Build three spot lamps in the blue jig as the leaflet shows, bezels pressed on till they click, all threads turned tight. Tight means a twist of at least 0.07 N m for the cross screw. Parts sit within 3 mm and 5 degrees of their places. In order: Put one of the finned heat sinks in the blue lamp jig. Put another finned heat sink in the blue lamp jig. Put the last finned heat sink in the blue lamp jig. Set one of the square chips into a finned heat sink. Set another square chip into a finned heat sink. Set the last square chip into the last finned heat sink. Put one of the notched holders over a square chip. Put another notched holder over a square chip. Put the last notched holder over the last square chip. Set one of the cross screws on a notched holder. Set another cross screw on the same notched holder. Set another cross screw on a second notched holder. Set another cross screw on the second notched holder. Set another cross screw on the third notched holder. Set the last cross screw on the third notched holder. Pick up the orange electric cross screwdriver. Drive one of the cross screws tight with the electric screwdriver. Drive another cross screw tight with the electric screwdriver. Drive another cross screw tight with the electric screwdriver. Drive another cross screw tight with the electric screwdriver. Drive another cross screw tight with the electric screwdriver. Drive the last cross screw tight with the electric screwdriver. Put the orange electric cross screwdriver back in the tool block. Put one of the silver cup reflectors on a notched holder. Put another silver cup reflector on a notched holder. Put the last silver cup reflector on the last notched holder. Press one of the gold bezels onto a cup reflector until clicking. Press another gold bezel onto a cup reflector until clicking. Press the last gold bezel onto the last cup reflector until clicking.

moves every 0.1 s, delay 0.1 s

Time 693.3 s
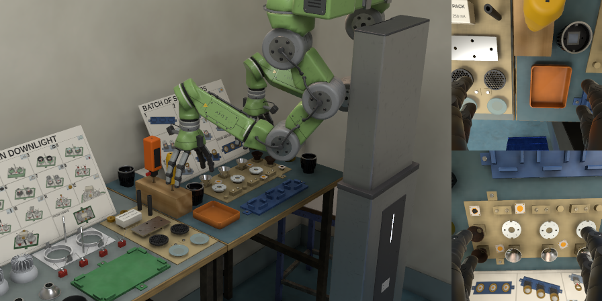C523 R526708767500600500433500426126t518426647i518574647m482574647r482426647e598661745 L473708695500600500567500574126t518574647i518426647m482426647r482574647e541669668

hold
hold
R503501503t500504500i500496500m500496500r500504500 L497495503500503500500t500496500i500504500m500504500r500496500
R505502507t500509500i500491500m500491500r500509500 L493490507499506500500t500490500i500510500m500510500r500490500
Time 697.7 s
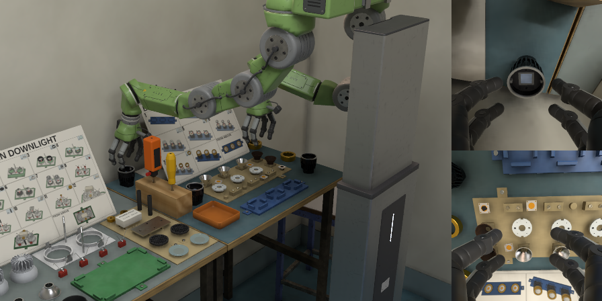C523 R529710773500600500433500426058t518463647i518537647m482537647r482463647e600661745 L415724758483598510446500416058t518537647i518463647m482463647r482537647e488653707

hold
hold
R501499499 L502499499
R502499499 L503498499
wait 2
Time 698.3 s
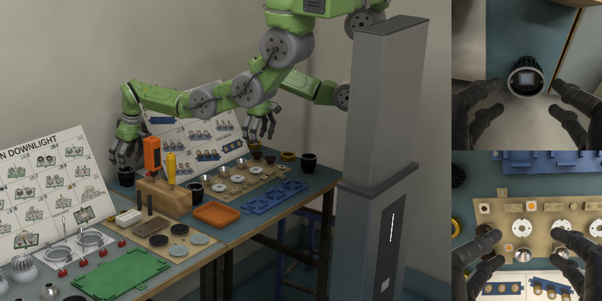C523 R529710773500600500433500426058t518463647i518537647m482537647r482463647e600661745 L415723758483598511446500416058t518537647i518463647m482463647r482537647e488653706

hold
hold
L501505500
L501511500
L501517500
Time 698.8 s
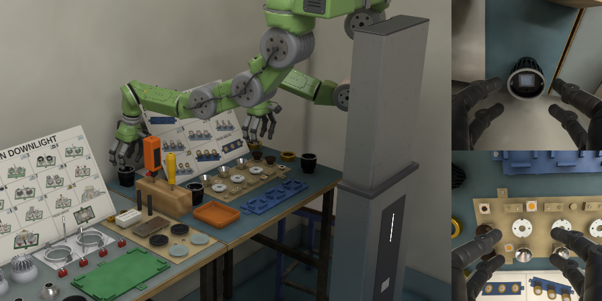C523 R529710773500600500433500426058t518463647i518537647m482537647r482463647e600661745 L415725758484598510446500416058t518537647i518463647m482463647r482537647e488653706

L501519499
L501516499
L501510500
hold
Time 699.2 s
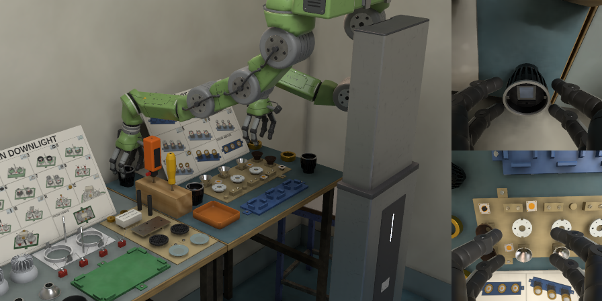C523 R529710773500600500433500426058t518463647i518537647m482537647r482463647e600661745 L415733758484598510446500416058t518537647i518463647m482463647r482537647e487653707

hold
L502499499
hold
hold
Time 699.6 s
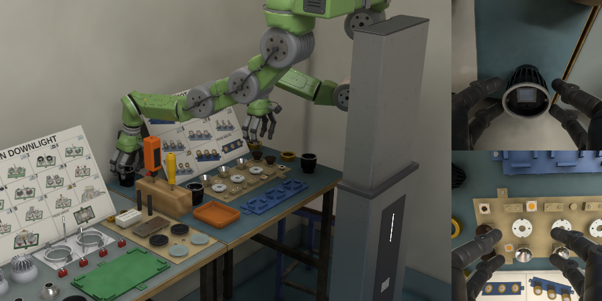C523 R529710773500600500433500426058t518463647i518537647m482537647r482463647e600661745 L415734758483598511446500416058t518537647i518463647m482463647r482537647e486653708

hold
Lt500494500i500506500m500506500r500494500
Lt500489500i500511500m500511500r500489500
Lt500488500i500512500m500512500r500488500
Lt500498499i500503499m500503499r500497499
Lt500496498i500507497m500509497r500491497
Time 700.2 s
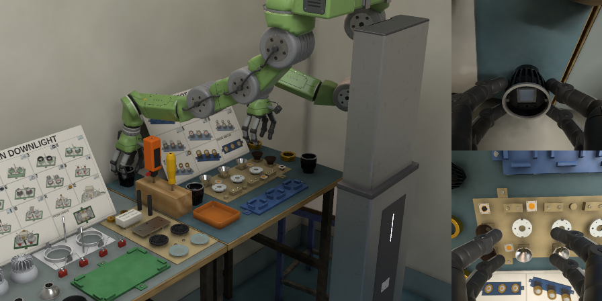C523 R529710773500600500433500426058t518463647i518537647m482537647r482463647e600661745 L415734758483598511446500416043t518529647i518470647m482469647r482530647e487653708

Lt500490497i500515495m500517495r500483495
Lt500487497i500519495m500521494r500479494
hold
L501494499
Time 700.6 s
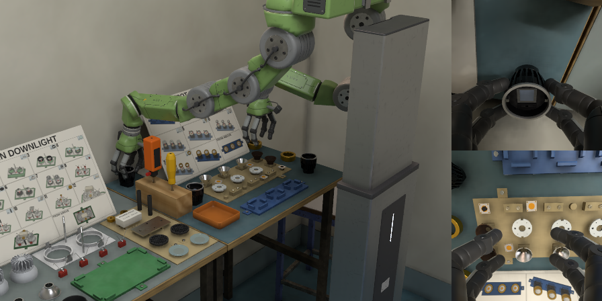C523 R529710773500600500433500426058t518463647i518537647m482537647r482463647e600661745 L415734758483598510446500416040t519528646i518472646m482471646r482529646e487653708

L501489499
L502479498
L504467497500499500500
L506459496
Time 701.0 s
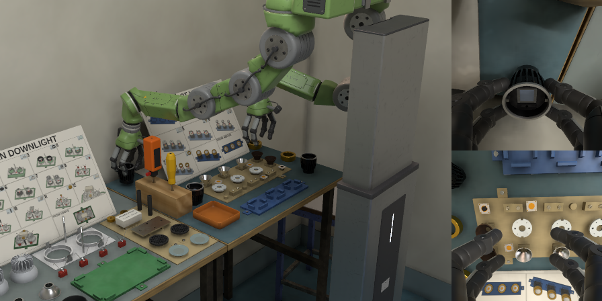C523 R529710773500600500433500426058t518463647i518537647m482537647r482463647e600661745 L415729758483598511446500416040t519528646i518472646m482471646r482529646e488654707

L507457495500499500500
L508458494500498500500
L510458493500498500500e505499497
L514459492500497499500e505500497
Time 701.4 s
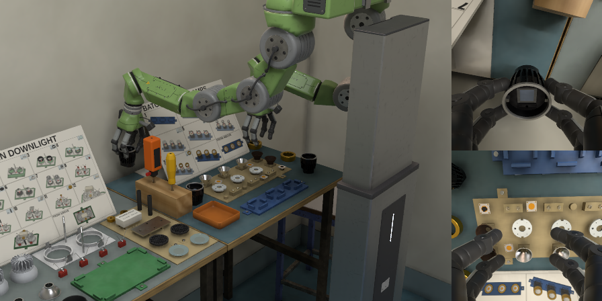C523 R529710773500600500433500426058t518463647i518537647m482537647r482463647e600661745 L418712756482598511448500414040t519528646i518472646m482471646r482529646e492654704

Re499501500 L518460492499496499500e507497497
L523463492499495499500
L530466492500493499500
L538473493500491499500
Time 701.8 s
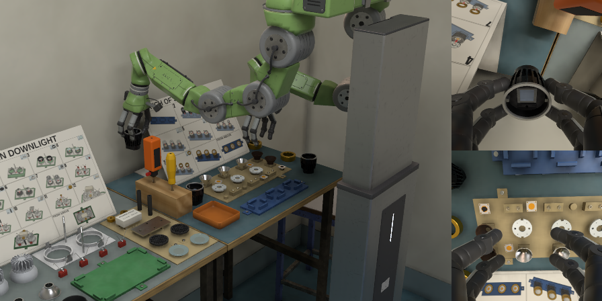C523 R529710773500600500433500426058t518463647i518537647m482537647r482463647e600661745 L425695752482598510453500412040t519528646i518472646m482471646r482529646e496655702

L543482495499489499500
L541497499499489499500
L532511503499491499500
L518517504500496499500
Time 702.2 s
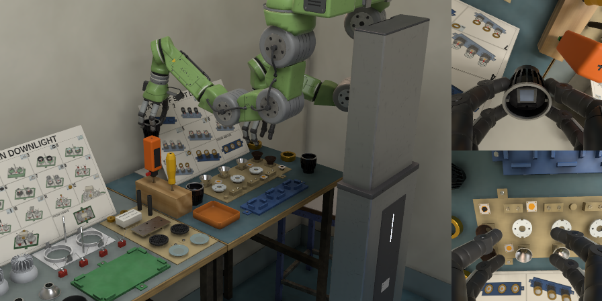C523 R530710773500600500433500426058t518463647i518537647m482537647r482463647e600661745 L442688750480598507467500406040t519528646i518472646m482471646r482529646e507656698

L504514503500503499500
L498507501
L498498500500498500500
L509498496500491500500
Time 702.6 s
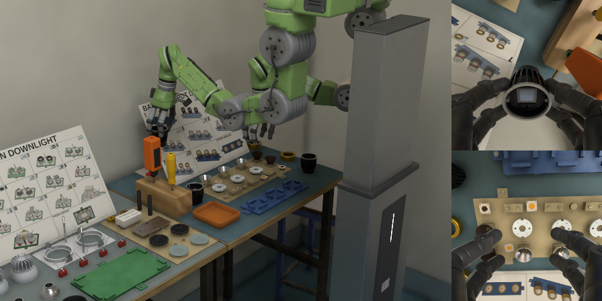C523 R529710773500600500433500426058t518463647i518537647m482537647r482463647e600661745 L445694751481598507468500405040t519528646i518472646m482471646r482529646e510659697

L525504492500485500500
L540512488500481500500
L549516484500479500500
L553520480500479500500
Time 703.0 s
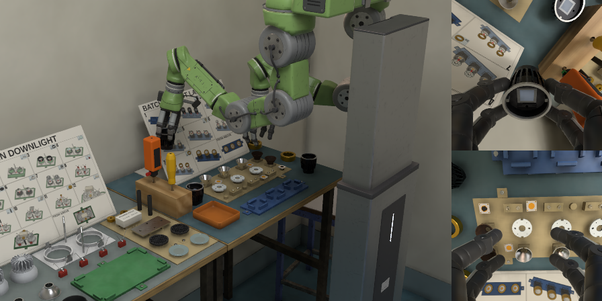C523 R529710773500600500433500426058t518463647i518537647m482537647r482463647e600661745 L454696748480598503487500401040t519528646i518472646m482471646r482529646e517661693

L554521478500479500500
L554522478500480499500
L553522478499480499500
L554523478499480499500
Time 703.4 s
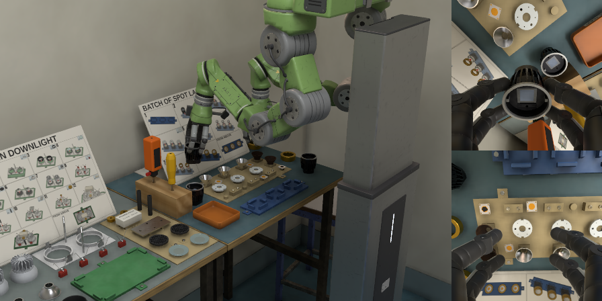C523 R530710773500600500433500426058t518463647i518537647m482537647r482463647e600661745 L477705738480598497519501402040t519528646i518472646m482471646r482529646e533665679

L554522477500481499500
L554522477500482499500e518501465
L552521478500482499500
L548520479500483499500
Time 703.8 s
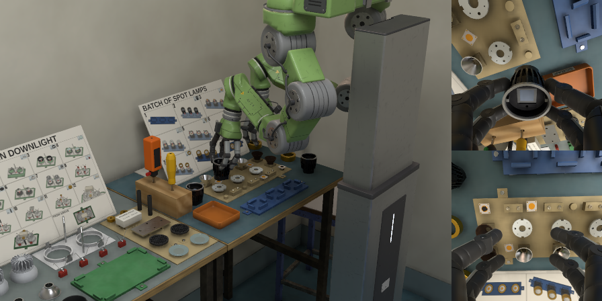C523 R529710773500600500433500426058t518463647i518537647m482537647r482463647e600661745 L500715728481598491546501411040t519528646i518472646m482471646r482529646e542665664

L542517482500485499500e502497475
Re500500500 L536515484500488499500e499504480
Re500498500 L531513486500490499500e497506484
Re500497500 L524510490500492499500e496503489
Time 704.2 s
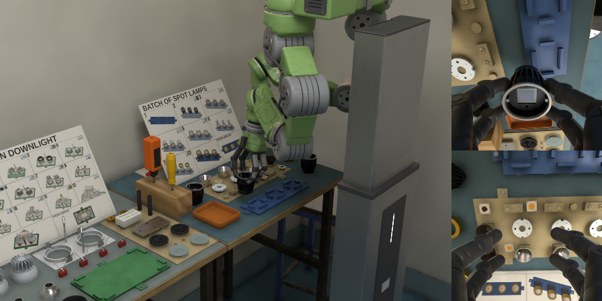C523 R529710773500600500433500426058t518463647i518537647m482537647r482463647e599661745 L518723719484598487565501424040t519528646i518472646m482471646r482529646e543665652

L517506493500494499500
L510503496
L504501498500499499500
hold
